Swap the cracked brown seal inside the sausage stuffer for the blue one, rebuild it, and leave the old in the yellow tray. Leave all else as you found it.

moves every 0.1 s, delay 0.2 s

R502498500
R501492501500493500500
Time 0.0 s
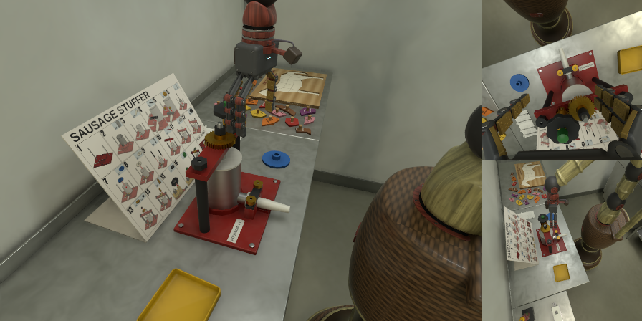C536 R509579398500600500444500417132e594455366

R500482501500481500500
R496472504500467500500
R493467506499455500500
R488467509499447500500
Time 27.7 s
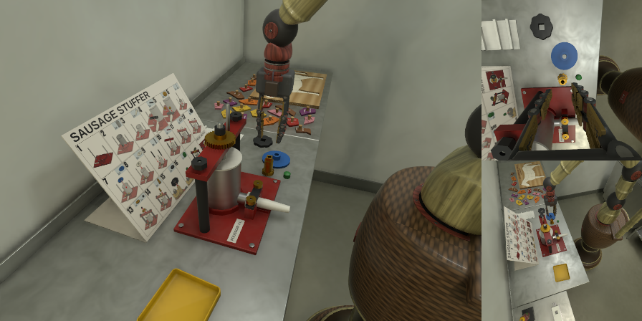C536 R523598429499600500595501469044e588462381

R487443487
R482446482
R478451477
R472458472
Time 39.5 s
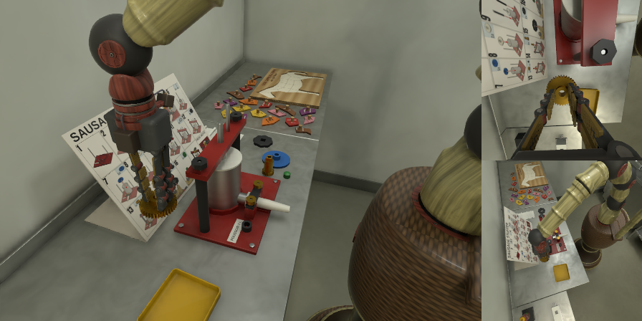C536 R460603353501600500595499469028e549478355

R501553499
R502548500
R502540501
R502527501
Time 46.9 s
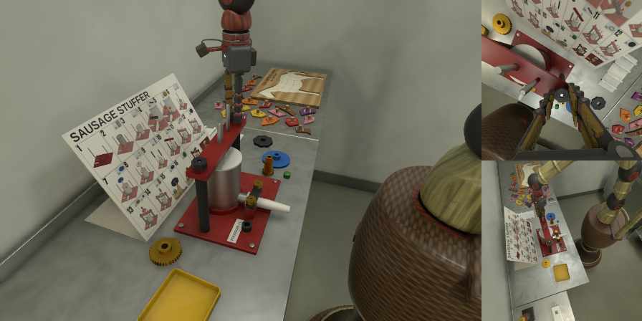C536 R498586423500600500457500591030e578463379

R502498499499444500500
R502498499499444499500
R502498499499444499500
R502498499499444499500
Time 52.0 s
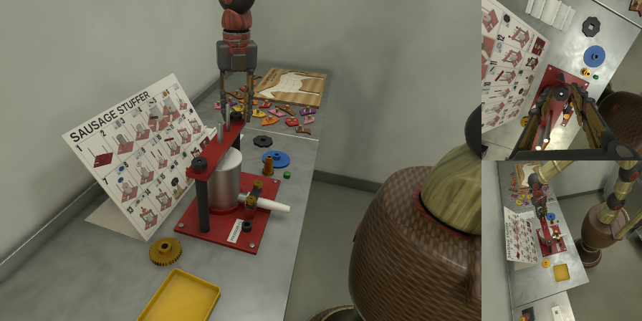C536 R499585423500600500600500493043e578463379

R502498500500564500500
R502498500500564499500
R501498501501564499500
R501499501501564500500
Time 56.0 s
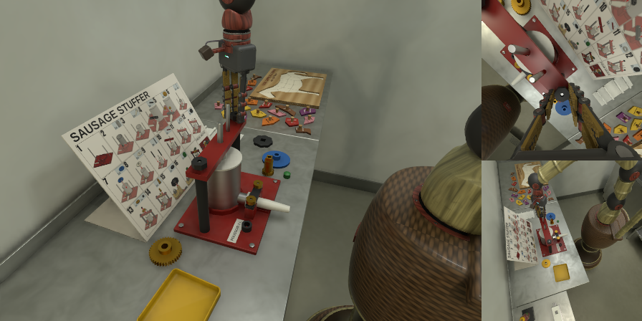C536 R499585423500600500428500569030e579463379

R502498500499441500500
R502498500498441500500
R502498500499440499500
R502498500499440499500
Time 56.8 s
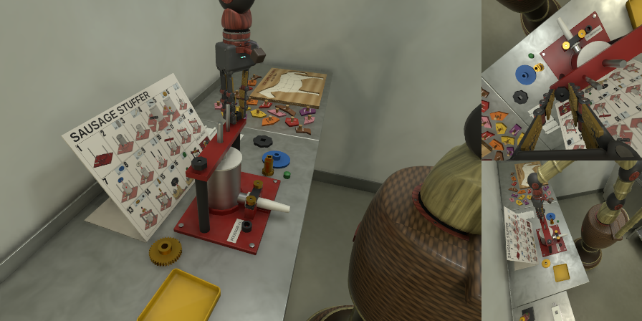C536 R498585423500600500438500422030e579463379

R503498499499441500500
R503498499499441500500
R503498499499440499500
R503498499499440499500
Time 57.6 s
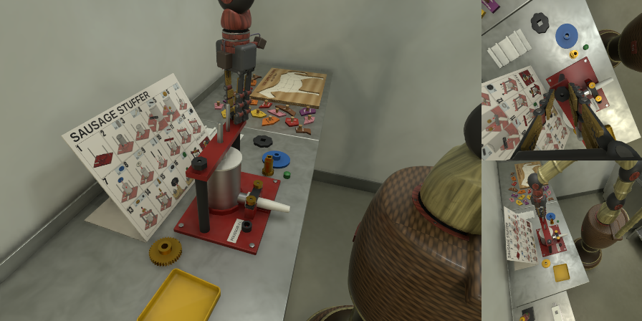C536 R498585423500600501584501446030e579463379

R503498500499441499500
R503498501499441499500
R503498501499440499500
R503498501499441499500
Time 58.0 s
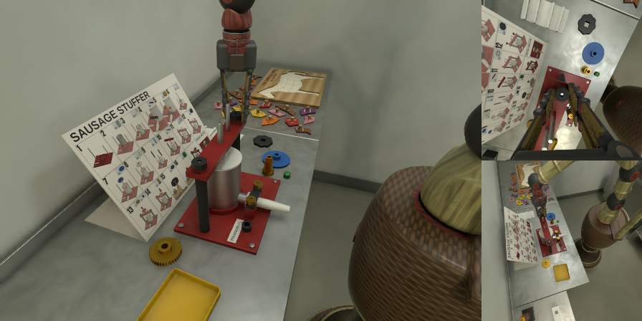C536 R498585423499600501599500515030e579463379

R503498501500457499500
R503498501500480500500
R503498501500495500500
hold
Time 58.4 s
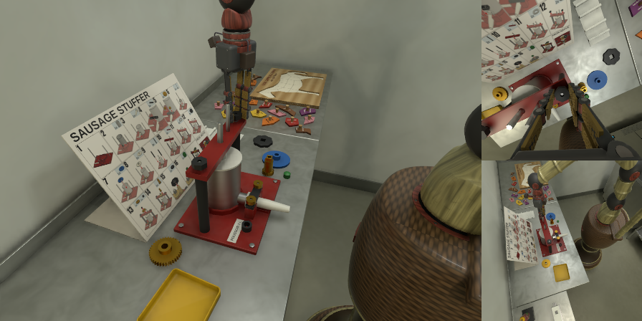C536 R498585423500600500567500575030e579463379

hold
R502498500500500500500
hold
hold
hold
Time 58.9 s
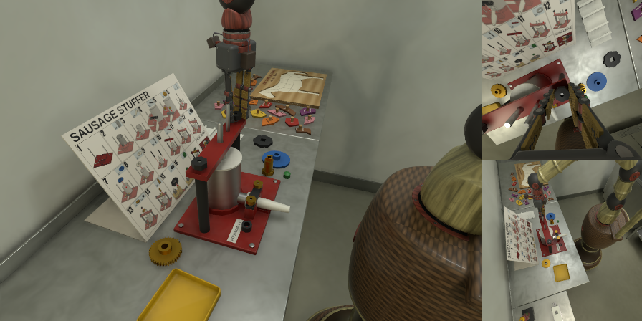C536 R498585423500600500565500576030e579463379

R502498500500500500500
hold
hold
hold
R502498500500500500512
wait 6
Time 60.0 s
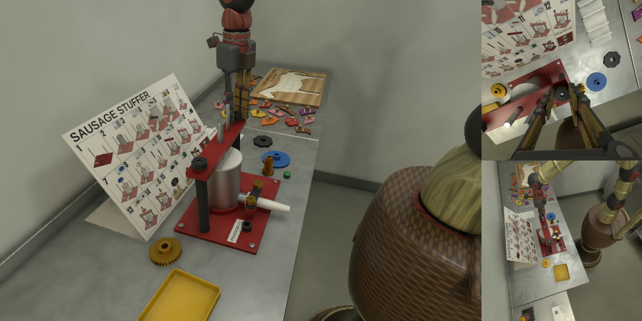C536 R498585423500600500565500576032e579463379

hold
R501499500500502500500
R501499501500519500500
R502498501500539500500
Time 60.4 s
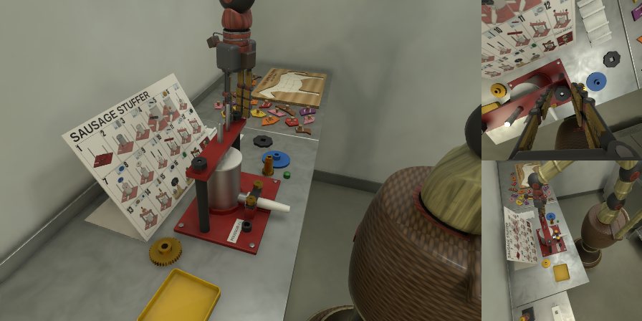C536 R498585423500600500565500576042e579463379

R503498501501554500500
R502498501501560500500
R502498500501563500500
R501498500500564500500
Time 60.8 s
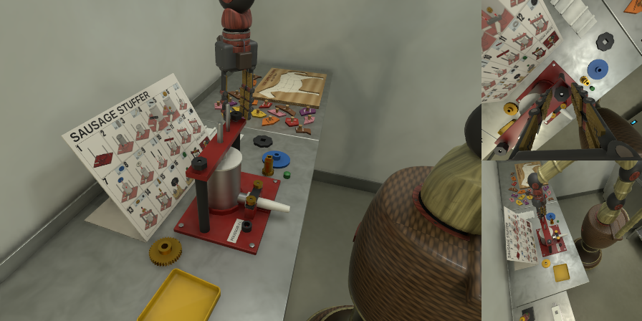C536 R499585423500600500595500530042e579463379

R501498500500564500500
R501499501500564500500
R502498501501564499500
R502499500500564499500
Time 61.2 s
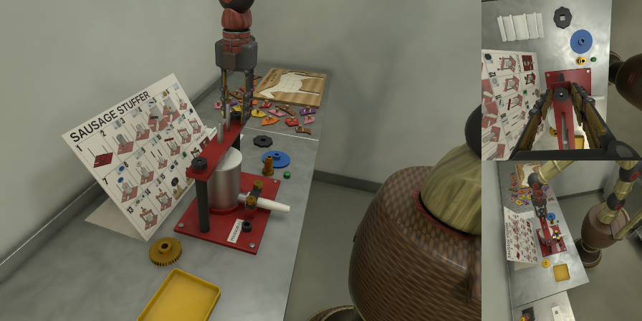C536 R498585423500600500583500444042e579464379

R501498500501564500500
R501499501501564500500
R502498500501564500500
R502498500500564500500
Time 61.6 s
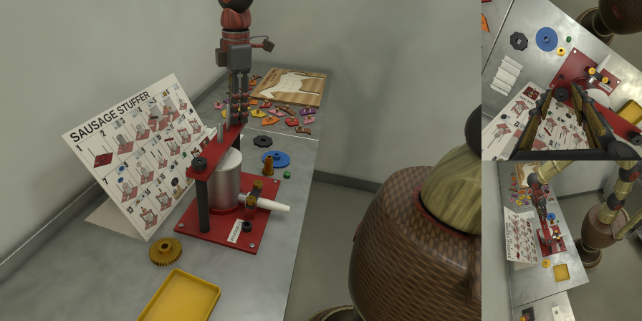C536 R498585423501600500519500402042e578464379

R502498500500564500500
R501498501500564500500
R501499501501564500500
R501499500501564500500
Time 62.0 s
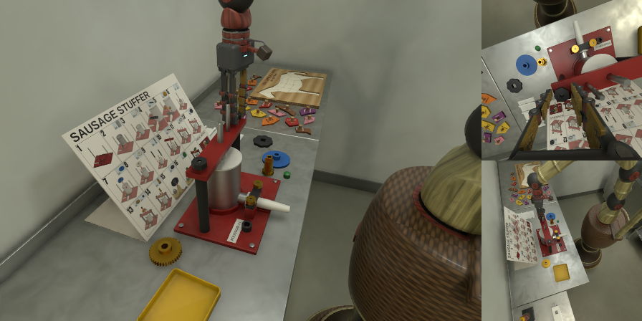C536 R499585423501600499427500432042e578464380

R502499500501564500500
R502498500500564500500
R502498500500563500500
R501498500501563500500
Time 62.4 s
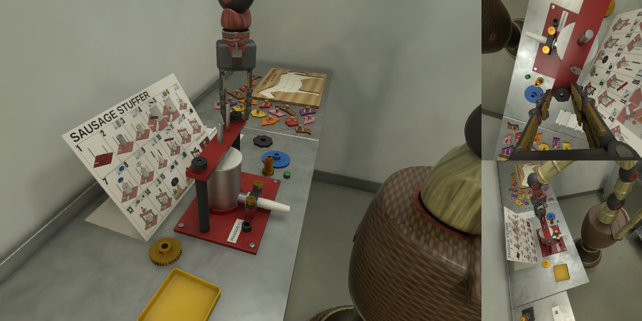C536 R498585423501600500400501503042e578464379

R501498500501564500500
R501498500501564500500
R502498501500564500500
R502498501500564500500
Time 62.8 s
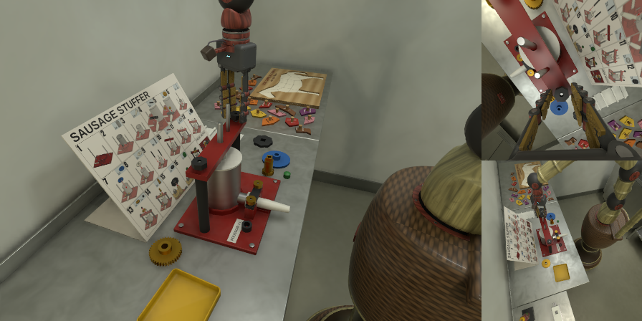C536 R498585423500600500440500580042e578464379

R501499500501551500500
R501499500501527500500
hold
hold
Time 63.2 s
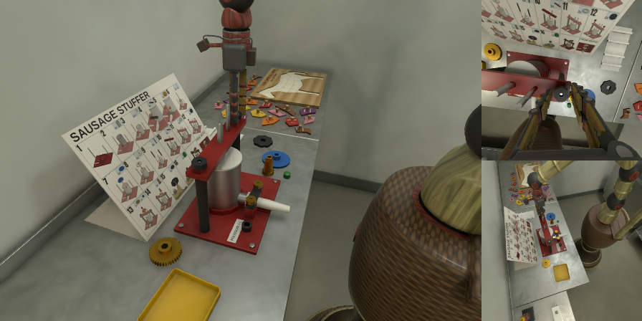C536 R498585423500600500524500597043e578464379

hold
R502498500500500500479
hold
hold
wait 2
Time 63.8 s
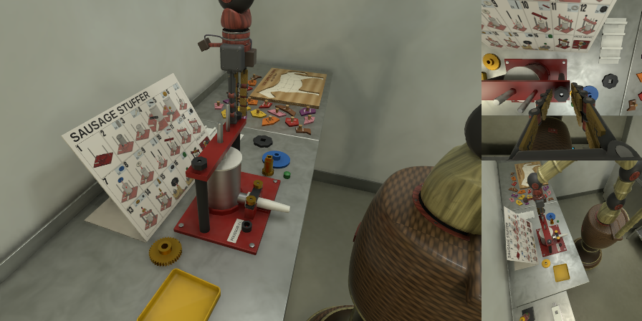C536 R498585423500600500527500596042e578464379

hold
hold
hold
hold
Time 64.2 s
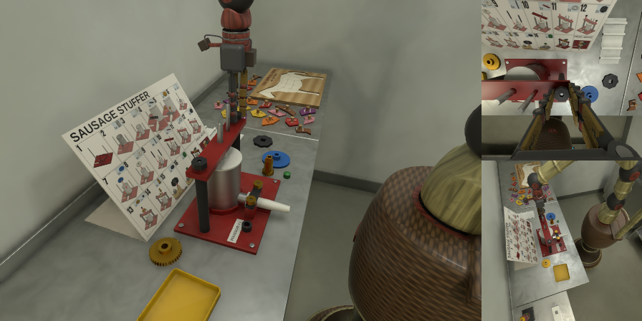C536 R498585423500600500527500596031e578464379

hold
R501498501500487501500
R501498501499465501500
R501498501499448500500
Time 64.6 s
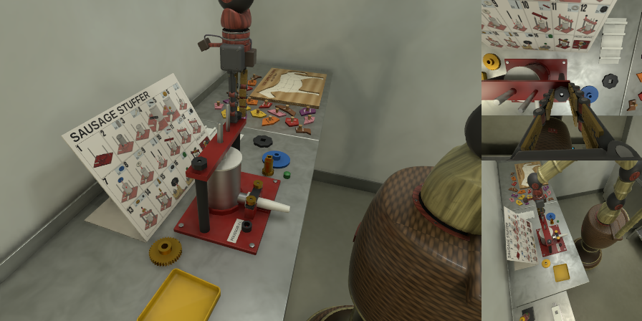C536 R498585423500600500526500597031e579464379

R501498501499441500500
R501498501499440500500
R501498501499440500500
R501498501499440500500
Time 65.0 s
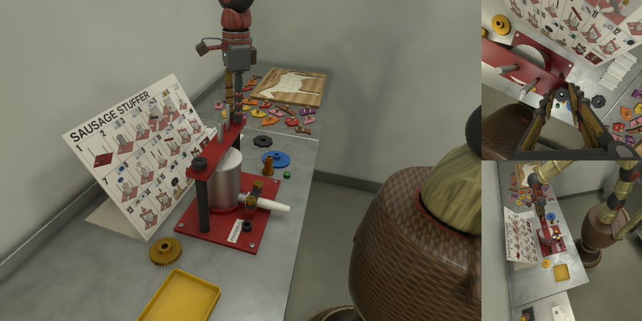C536 R498585423500600501466500594031e578464379

R501498501499440500500
R501498501499440499500
R501498501499440499500
R501498501499440499500
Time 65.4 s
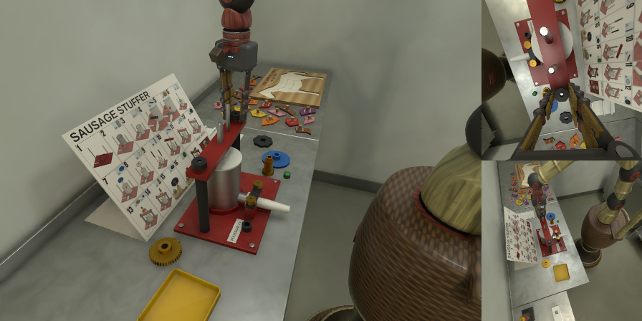C536 R498585423500600501404500528031e579464379

R501498501499440499500
R501498501499440500500
R501498501499440500500
R501498501500441500500
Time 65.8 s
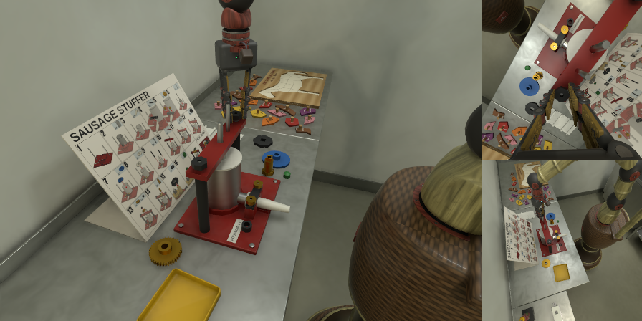C536 R498585423501600500415501448031e578464379

R501498501499441500500
R501498501499440500500
R501498501499440500500
R501498501499440500500
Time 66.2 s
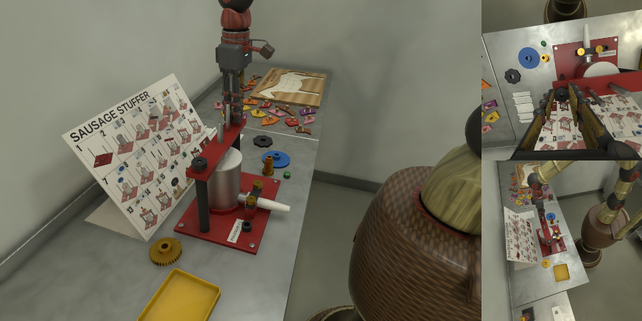C536 R498585423501600500481501402031e578464379

R501498501499440500500
R501498501499440500500
R501498501499440500500
R501498501499441500500
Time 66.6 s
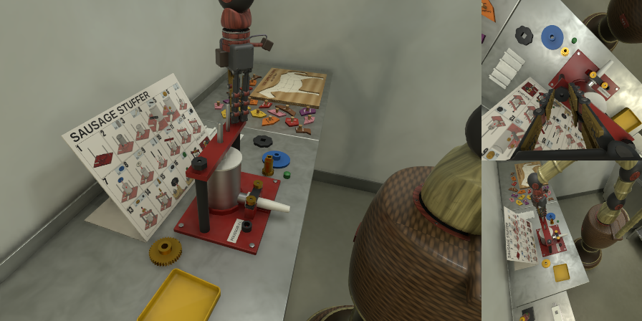C536 R498585423500600501560500420031e579464379

R501498500500441500500
R501498500500440500500
R501498500500440500500
R501498500500440500500
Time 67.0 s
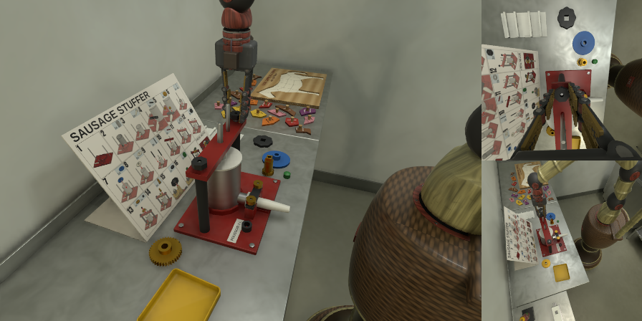C536 R498585423500600500598500480031e579464379

R502498501500441500500
R502498501500453500500
R502498501500475500500
hold
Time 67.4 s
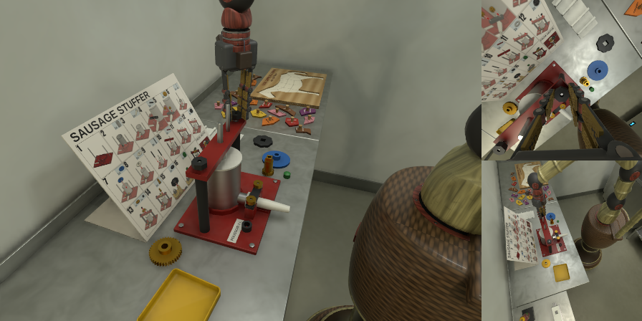C536 R498585423500600500575500567031e579464379

hold
hold
hold
R502498500500500500512
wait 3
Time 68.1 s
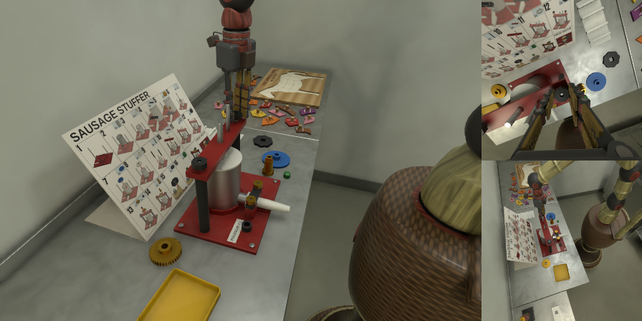C536 R498585423500600500565500576031e579463379

hold
hold
hold
hold
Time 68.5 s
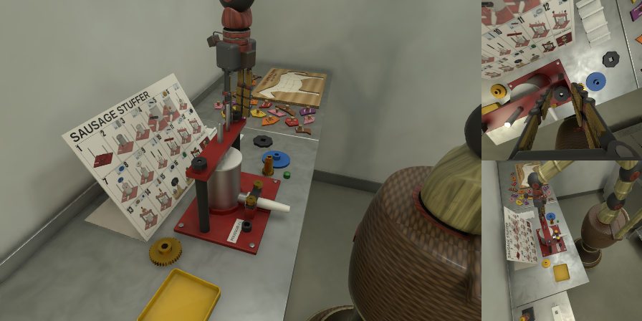C536 R498585423500600500565500576043e579463379

R501499501500514500500
R501498501500537500500
R501498500500556500500
R502498500501563500500
R502499500501564500500
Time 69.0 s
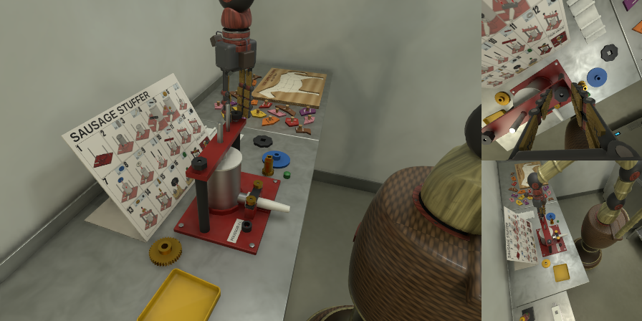C536 R498585423500600500586500551043e579464379

R502498500501564500500
R501498500501564500500
R501498501501564500500
R502499501500564500500
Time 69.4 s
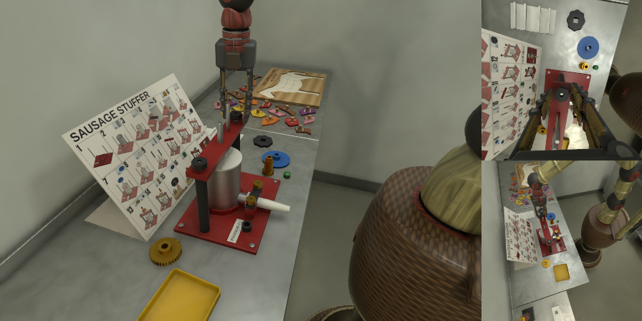C536 R498585423500600501597500475043e579464379

R502499501500564500500
R502498500501564500500
R502498500501564500500
R502498499501564500500
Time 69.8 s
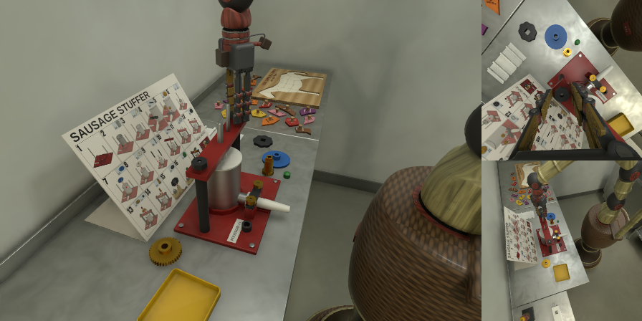C536 R498585423501600500530500405043e578464379

R502499500500564500500
R501498500500564500500
R501498501501564500500
R502498500501564500500
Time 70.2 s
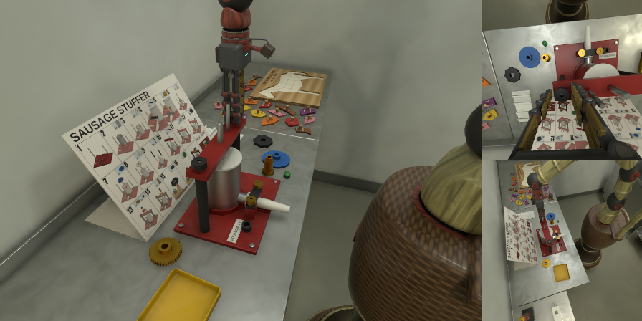C536 R499585423501600500444501417043e578464379

R502499500501564500500
R502499500501564501500
R502498500501564501500
R502498500500564500500
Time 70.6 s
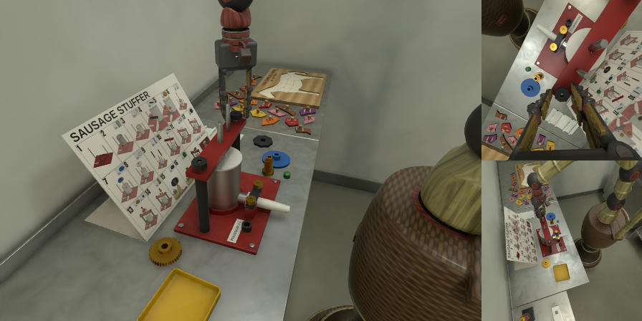C536 R499585423501600500402501481043e578464379

R502498500500564500500
R501499500500563500500
R501498500501563500500
R502498500501564500500
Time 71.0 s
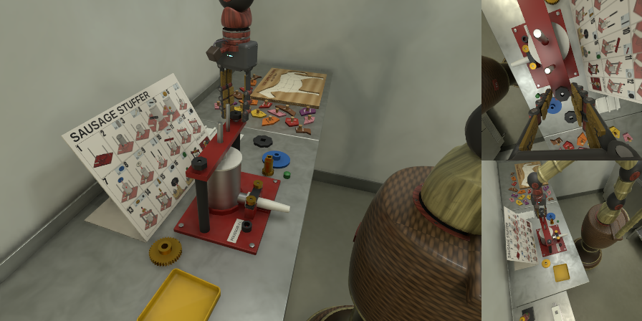C536 R499585423501600500432501573043e579464379

R502498500501564500500
R502499500501551501500
R501499500500527501500
R501499500500508500500
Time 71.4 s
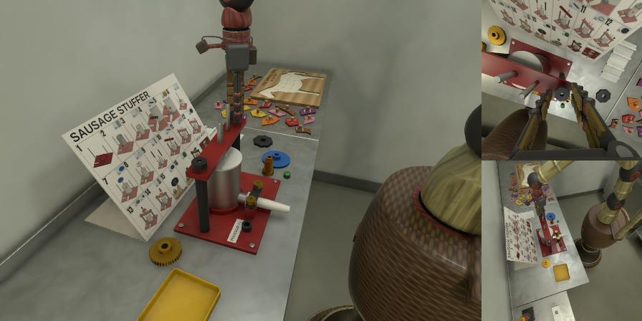C536 R499585423501600500503500600043e579464379

hold
hold
R502498500500499500479
hold
